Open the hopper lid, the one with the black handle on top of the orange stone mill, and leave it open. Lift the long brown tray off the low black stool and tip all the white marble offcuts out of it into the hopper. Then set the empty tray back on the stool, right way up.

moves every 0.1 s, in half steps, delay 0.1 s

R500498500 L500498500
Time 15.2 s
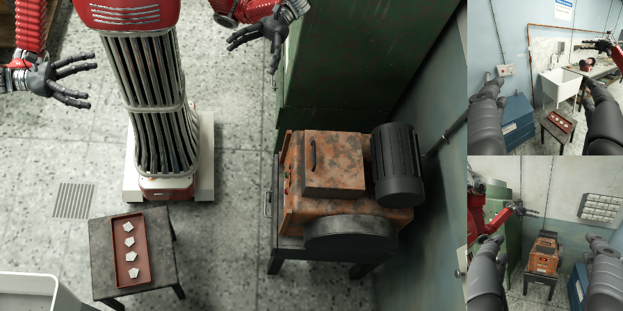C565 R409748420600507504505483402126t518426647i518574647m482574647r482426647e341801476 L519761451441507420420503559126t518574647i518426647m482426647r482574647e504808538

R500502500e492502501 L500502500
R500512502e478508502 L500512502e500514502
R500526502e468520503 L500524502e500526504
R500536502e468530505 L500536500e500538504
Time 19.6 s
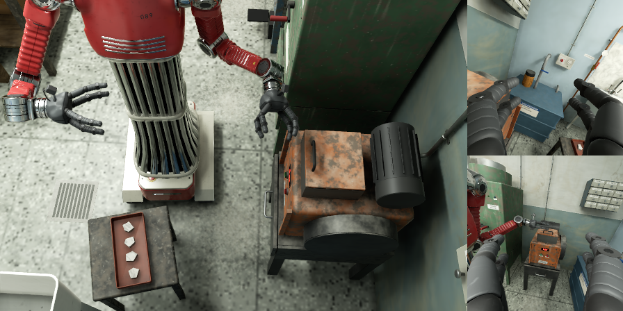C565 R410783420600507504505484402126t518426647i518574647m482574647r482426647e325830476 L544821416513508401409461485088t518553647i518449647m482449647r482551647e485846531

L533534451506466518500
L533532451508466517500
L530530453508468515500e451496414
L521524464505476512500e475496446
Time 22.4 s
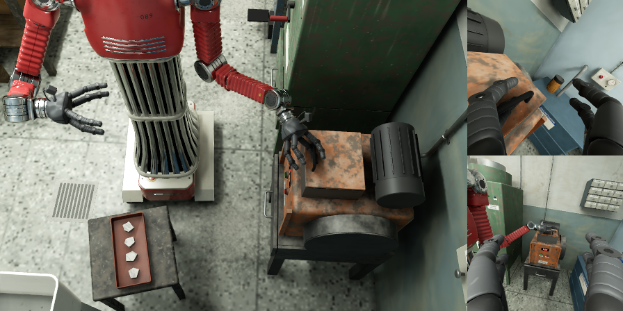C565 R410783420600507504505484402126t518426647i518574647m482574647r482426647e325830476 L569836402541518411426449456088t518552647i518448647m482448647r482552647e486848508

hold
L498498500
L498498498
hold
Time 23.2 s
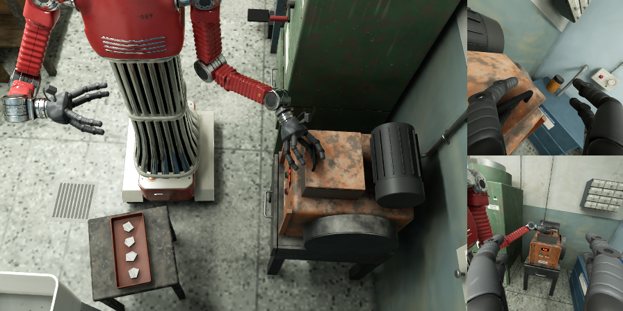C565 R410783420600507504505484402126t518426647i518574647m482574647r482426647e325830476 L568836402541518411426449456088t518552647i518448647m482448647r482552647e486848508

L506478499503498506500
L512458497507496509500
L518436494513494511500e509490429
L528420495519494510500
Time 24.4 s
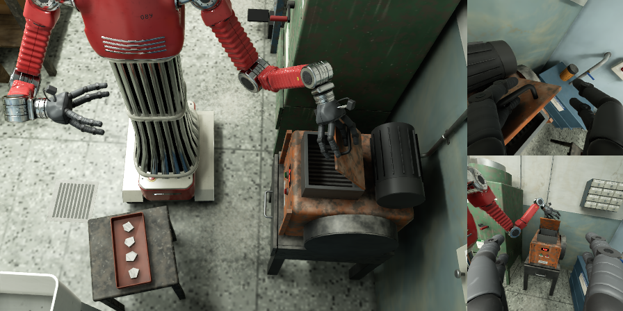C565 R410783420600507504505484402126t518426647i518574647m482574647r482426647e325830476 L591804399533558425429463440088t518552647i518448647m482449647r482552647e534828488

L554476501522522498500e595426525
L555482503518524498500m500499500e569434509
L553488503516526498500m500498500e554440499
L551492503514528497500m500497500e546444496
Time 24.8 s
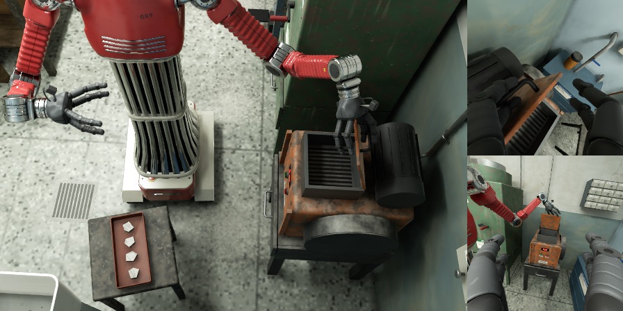C565 R409783420600507504505484402126t518426647i518574647m482574647r482426647e325830476 L602801400521568430419472449088t518552647i518448647m482450647r482552647e551813490

L549496503512526497500
L543498506510524499500
L537498506508522499500m500497500
L531500505504520498500m500497500
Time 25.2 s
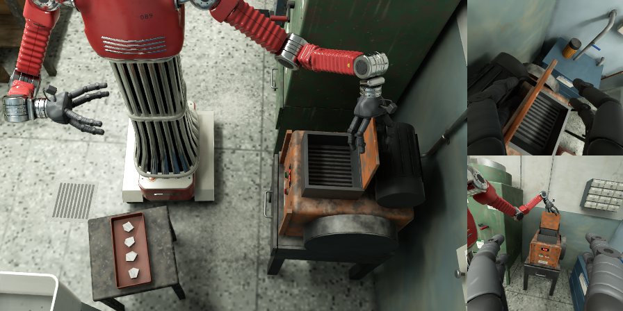C565 R410783420600507504505484402126t518426647i518574647m482574647r482426647e325830476 L611801401509573432411476462088t518552647i518448647m482449647r482552647e558802490

L528502503504518498500m500497499
L526504503504516500500m500497499
L522502504502514500500
L515502505500510500500
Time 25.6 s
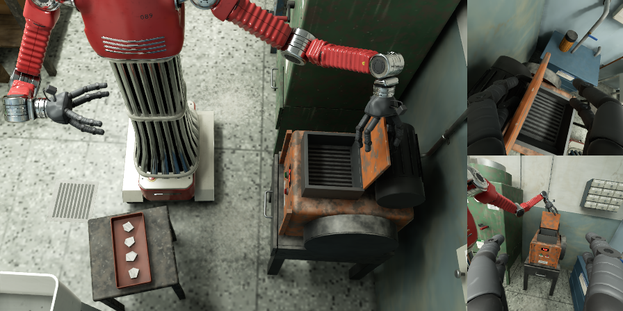C565 R410783420600507504505484402126t518426647i518574647m482574647r482426647e325830476 L617802401501575433406477473088t518552647i518448647m482447646r482552647e562795489

hold
L502498502500502500500
hold
Lm500500499
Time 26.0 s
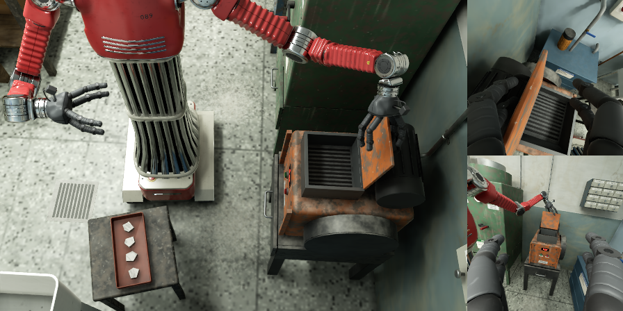C565 R410783420600507504505484402126t518426647i518574647m482574647r482426647e325830476 L618802402500575433406478475088t518552647i518448647m482447646r482552647e562794489

R488498503 L502484500m500501500
R468498505 L506458501e507476487
R449498509 L508430501500498502500e508460483
R437498510 L506410501500492504500e512448483
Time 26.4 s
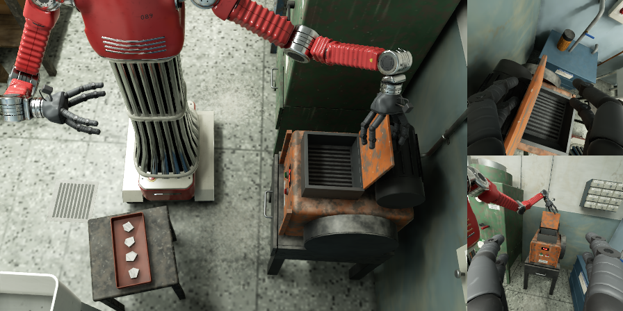C565 R403783421600507504505484401126t518426647i518574647m482574647r482426647e321830479 L619794401500575433406477475088t518552647i518448647m482447646r482552647e563789487

R437498512 L493408495498484498500t500504500i500496500m500497501r500504500
R441498510 L474418482490472485500t500507500i500492500m500493501r500508500
R445498509 L458432466483466472500t500510500i500490500m500491501r500511500
R451496509 L442458439468478459500t500512500i500489500m500490500r500511500e466580497
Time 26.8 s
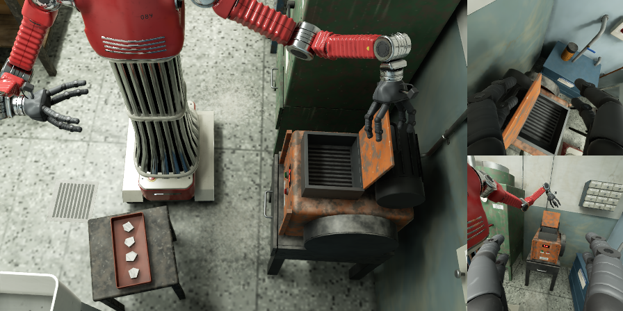C565 R390783423600507504505483402126t518426647i518574647m482574647r482426647e315828484 L615777397519570431410484459101t518558647i518442647m482441647r482558647e563788486

R458496506 L427486413453494446500t500511500i500489500m500489500r500511500e443612493
R474498503 L420512405452510444500t500510500i500488500m500489500r500511500e434616500
L417528408459522446500t500507499m500491499r500509499e436600506
L416538418467528455500t500505500
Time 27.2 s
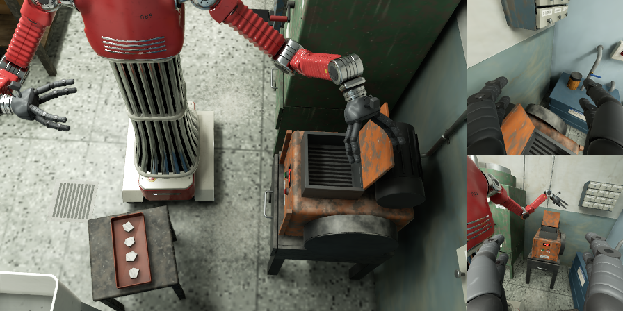C565 R384783424600507504505484402126t518426647i518574647m482574647r482426647e313827486 L599776378536533413407508464126t518572647i518427647m482428647r482572647e551810486

L410552424474532464500t500502500i500499500r500502500
L409556436484532477500t500501500m500499500
L406562445489534489500
R500498502 L403562455492534501500e485518508
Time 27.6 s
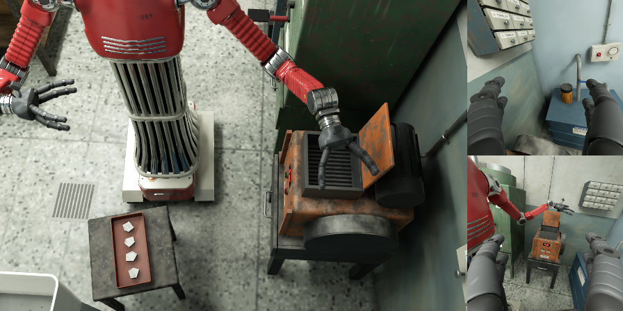C565 R384783424600507504505484402126t518426647i518574647m482574647r482426647e313827486 L579788362519515403404522485126t518574647i518426647m482426646r482575647e545818488

L398562464493534511500e482518506
L393554472492534525500e478520504
L386550481492534537500e472528503
L380542490489530549500e456538500
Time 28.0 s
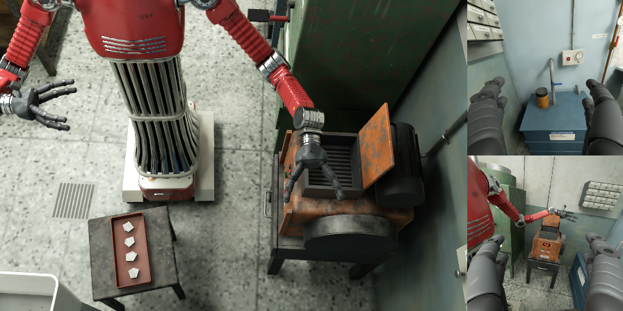C565 R384783424600507504505484402126t518426647i518574647m482574647r482426647e313827486 L555800356493510401400505508126t518574647i518426647m482426647r482574647e540823489

L379532494486526562500e436548498
L385522499483522574500
L396522502484516582500
L412524505488510588500
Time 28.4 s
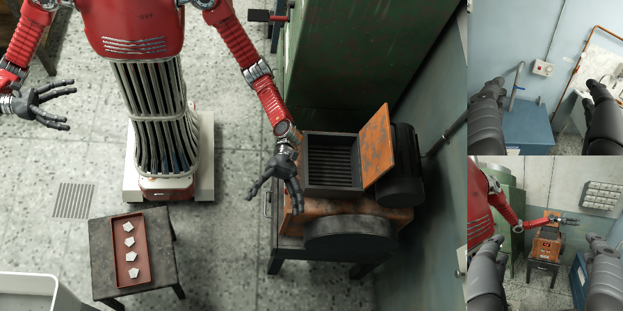C565 R384783424600507504505484402126t518426647i518574647m482574647r482426647e313827486 L530806355477489403413457525126t518574647i518426647m482426647r482574647e523834488

L424528505493506589500
L432536507499504589500
L438544504503506590500
L440546502507508588500
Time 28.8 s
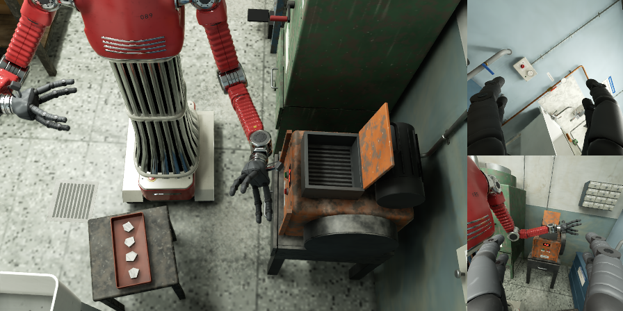C565 R384783424600507504505484402126t518426647i518574647m482574647r482426647e313827486 L516813356486474404459414529126t518574647i518426647m482426647r482574647e501843490

L438548502509512588500e419514510
L434544500511516587500e437510510
L433536496512520585500e463506510
L431528495514524583500
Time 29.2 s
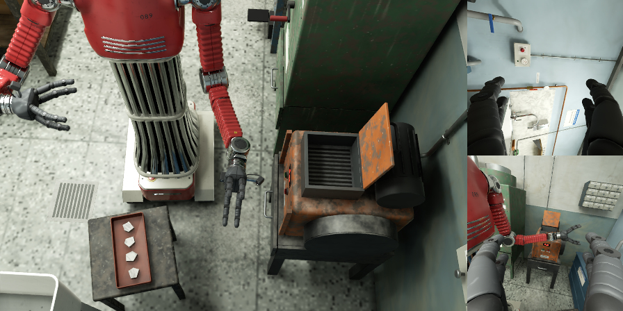C565 R384783424600507504505484402126t518426647i518574647m482574647r482426647e313827486 L502823355492474404524406523126t518574647i518426647m482426647r482574647e488845492

L427522495516528581500
L423512495518530581500
L417502496520534580500
L417496498522536578500
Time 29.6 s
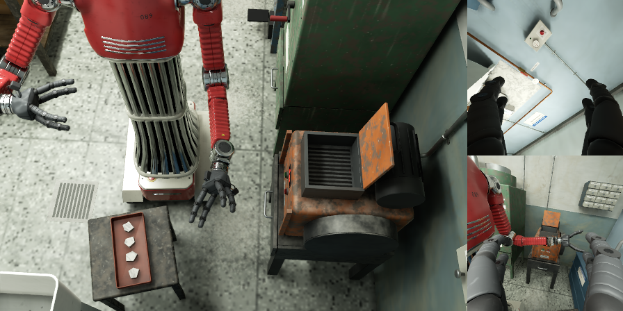C565 R384783424600507504505483402126t518426647i518574647m482574647r482426647e313827486 L485827354485480403577436501126t518574647i518426647m482426647r482574647e495845493

L414496502528536578500
L418504506535528567500
L425514509542520560500e600454458
L425524509549512551500
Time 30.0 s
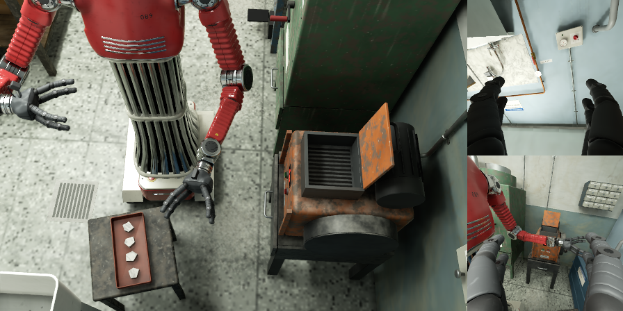C565 R385783424600507504505484402126t518426647i518574647m482574647r482426647e313827486 L468828354473492404596485475126t518574647i518426647m482426647r482574647e515838487

L420536506558504541500
L420544504565496528500
L412548503573492511500
L398546504580492498500
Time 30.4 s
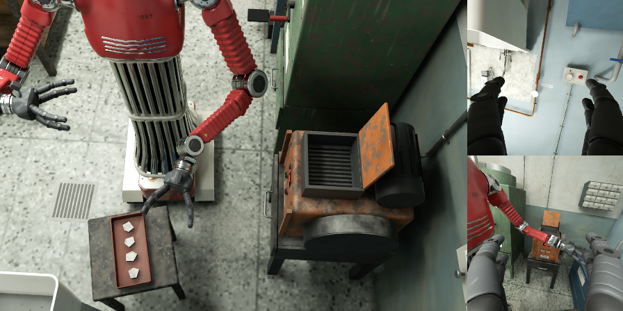C565 R385783424600507504505483402126t518426647i518574647m482574647r482426647e313827486 L450839355474529408596519478126t518574647i518426647m482426647r482574647e521827470

L388536505581492488500
L384524505583490482500
L395508512574484481500
L415500518563478482500
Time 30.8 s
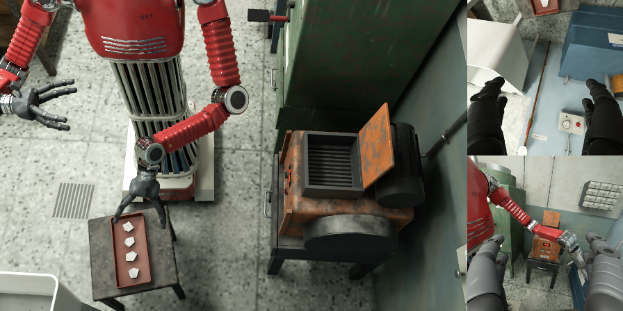C565 R384783424600507504505484401126t518426647i518574647m482574647r482426647e313827486 L427846356487577438599515498126t518574647i518426647m482426647r482574647e496815446

L433500519555476483500
L447498517547476485500
L461498514535480489500
L479498510519488492500
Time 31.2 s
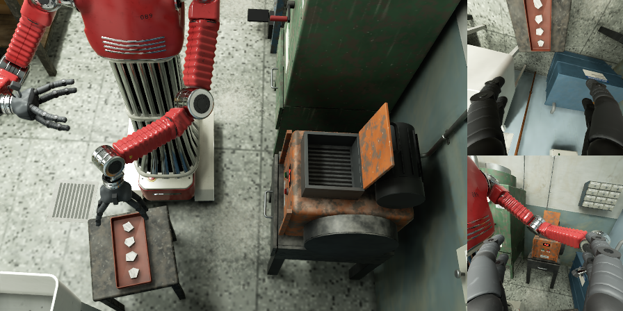C565 R384783424600507504505484401126t518426647i518574647m482574647r482426647e313827486 L415847360504594467598502517126t518574647i518426647m482426647r482574647e471801438

L494498505
hold
hold
hold
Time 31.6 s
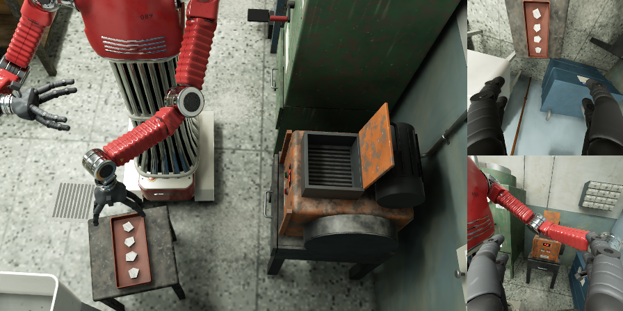C565 R384783424600507504505484402126t518426647i518574647m482574647r482426647e313827486 L415847361506595470598500519126t518574647i518426647m482426647r482574647e468800437

hold
R500496504
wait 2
R500496502
R500498502 L500500502
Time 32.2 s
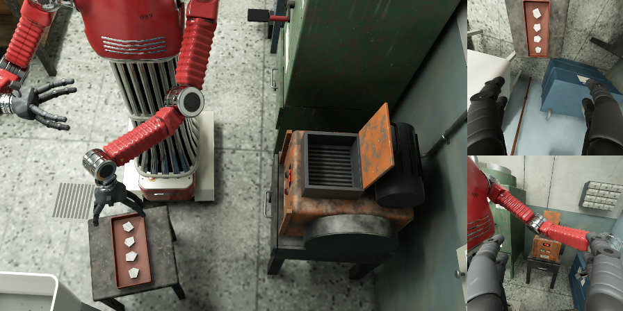C565 R384783424600507504505484401126t518426647i518574647m482574647r482426647e313827486 L415847361506595470598500519126t518574647i518426647m482426647r482574647e468800438

R500504502e502508500 L500504502e498510502
R500512502e504516500 L500512502e498518502
R500518502e504524498 L500518502e498526502
R500524500e502530498 L500524500e498532500
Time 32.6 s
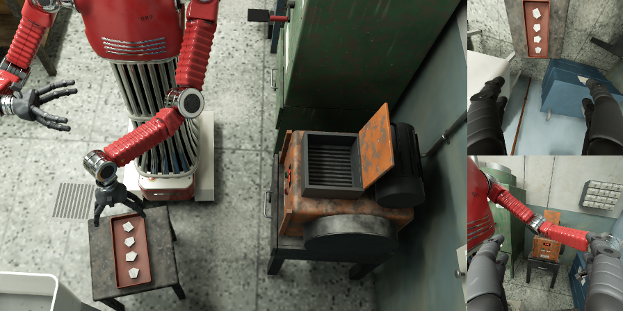C565 R384786424600507504505484401126t518426647i518574647m482574647r482426647e314830486 L415850361506595470598500519126t518574647i518426647m482426647r482574647e468803438

R500532500e502538498 L500532502e498540500
R500538502e502542500 L500538502e500544500
R500542502e502544502 L500542502e500546500
R500548502e504546504 L500548500e498548500
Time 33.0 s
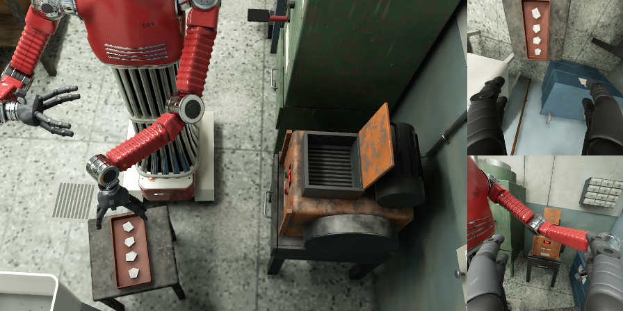C565 R384794424600507504505484402126t518426647i518574647m482574647r482426647e314839486 L415859361506595470598500519126t518574647i518426647m482426647r482574647e467812438

R500546502e502548502 L500548502e498550500
R500542502e502546500 L500542502e500548498
R500538502e500542498 L500538500e502546498
R500538502e500544498 L500538500e500546498
